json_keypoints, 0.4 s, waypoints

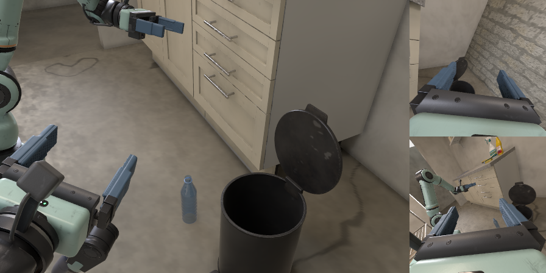R 374 -79 860, -10 99 -7, 96 8 -28, 94. L 247 478 788, 99 -13 -7, -11 -96 27, 94. Camera 615 -356 1155, -24 74 -62, 95 31 0
{"right": {"points": [386.9, -197.9, 868.6, 319.8, -83.5, 876.2, 428.9, -74.1, 844.5]}, "left": {"points": [128.6, 493.9, 796.9, 240.9, 423.3, 804.1, 253.5, 532.2, 772.9]}}

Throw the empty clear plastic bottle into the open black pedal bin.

{"right": {"points": [386.1, -198.2, 866.5, 319.0, -83.8, 873.9, 428.1, -74.5, 842.5]}, "left": {"points": [127.6, 493.3, 788.6, 240.5, 423.6, 794.6, 252.0, 532.7, 763.5]}}
